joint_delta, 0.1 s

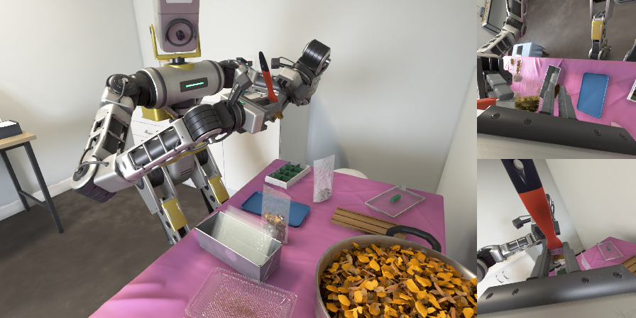R joints 50 41 -34 102 127 -53 -37, 462 -51 358, 7 100 -1, 97 -7 -25, 25. L joints 74 26 -49 92 109 -93 -111, 418 10 306, -24 -65 -72, -12 75 -65, 9. Torso joints 352. Base. Camera 845 -591 520, -62 66 -42, 74 67 -4

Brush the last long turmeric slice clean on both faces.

R420489544519533539438490 L448525534532509553486499 B500500500
